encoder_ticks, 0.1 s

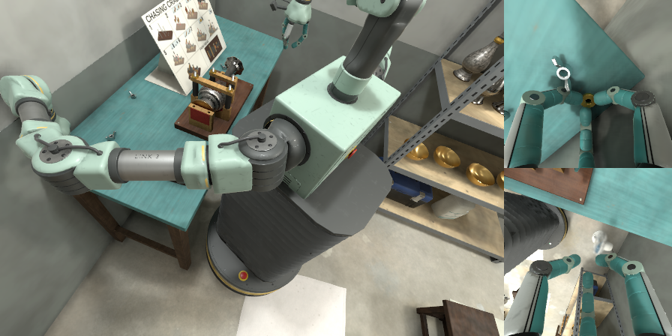R joints 133 65 -117 119 -106 113 -89, 383 -341 1030, 0 0 -100, 21 -98 0, 27, tips 0 -22 147, 18 11 147, -18 10 147. L joints 76 51 -81 61 -128 97 75, 580 470 804, 6 3 -100, -7 100 2, 18, tips 0 18 132, 15 -8 132, -12 -11 132. Torso joints 307. Base. Camera -83 478 1522, 27 -50 -83, -71 -68 18
3564,2788,714,3404,836,3337,1034,27,0,-22,147,18,11,147,-18,10,147,2912,2627,1125,2744,587,3152,2900,18,0,18,132,15,-8,132,-12,-11,132,307,0,0,2048

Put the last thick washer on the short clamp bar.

3564,2788,714,3404,836,3337,1035,27,0,-22,147,18,11,147,-18,10,147,2955,2635,1113,2757,581,3196,2886,4,0,15,131,11,-7,130,-10,-6,130,308,0,0,2048
